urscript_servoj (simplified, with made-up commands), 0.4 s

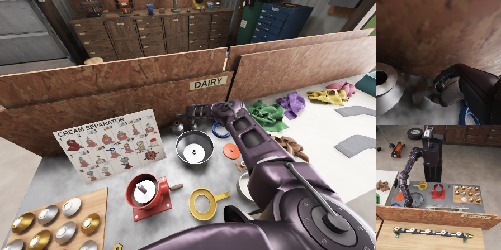R joints 75 22 -121 50 55 -42 92, 646 -224 55, 0 0 -100, 86 -51 0, 18, tips 13 24 104, 20 55 106, 6 55 105, -8 34 50, -18 34 44. Torso joints 694. Base. Head -18 50. Camera 126 -26 680, 61 -20 -77, -31 -95 0
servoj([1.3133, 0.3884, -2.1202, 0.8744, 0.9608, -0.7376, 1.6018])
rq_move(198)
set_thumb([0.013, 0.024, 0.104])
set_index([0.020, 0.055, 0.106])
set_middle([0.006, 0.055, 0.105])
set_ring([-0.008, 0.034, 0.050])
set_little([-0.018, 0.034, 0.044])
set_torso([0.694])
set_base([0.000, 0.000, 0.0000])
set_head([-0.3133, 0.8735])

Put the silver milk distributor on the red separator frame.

servoj([1.5422, 0.5577, -2.1601, 1.2654, 0.9431, -0.8863, 1.6695])
rq_move(244)
set_thumb([0.014, 0.038, 0.100])
set_index([0.019, 0.046, 0.103])
set_middle([0.005, 0.048, 0.102])
set_ring([-0.008, 0.035, 0.048])
set_little([-0.018, 0.035, 0.042])
